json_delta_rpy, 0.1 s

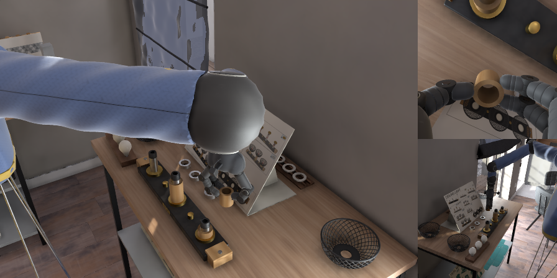R 674 -331 76, 1 0 -100, -44 90 0, 33, tips 0 -28 158, 15 26 160, -15 28 160. Base. Camera 178 -1085 877, 42 72 -55, 86 -51 -2

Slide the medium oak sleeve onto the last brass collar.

{"arm": {"position": {"x": -5.5, "y": 16.3, "z": 13.7}, "rotation": {"roll": 0.1, "pitch": 0.3, "yaw": 3.8}, "grip": 0.12, "thumb": {"thumb_x": 0.0, "thumb_y": 1.3, "thumb_z": -1.0}, "index": {"index_x": 0.0, "index_y": -1.5, "index_z": -0.9}, "middle": {"middle_x": 0.0, "middle_y": -1.0, "middle_z": 0.0}}}
